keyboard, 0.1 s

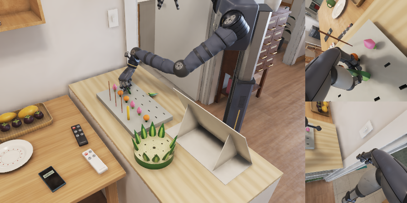R 109 504 1663, 0 100 0, -100 0 6, 96, tips 15 -12 123, 21 106 124, 4 106 125, -13 107 122, -28 104 102. L -141 888 1313, 18 98 -8, 80 -10 59, 8, tips 15 -36 124, 24 -58 125, 6 -59 125, -10 -41 62, -21 -40 56. Base. Camera 959, 1 60 80, 100 -2 0

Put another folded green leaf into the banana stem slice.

L> r1 e1 x3
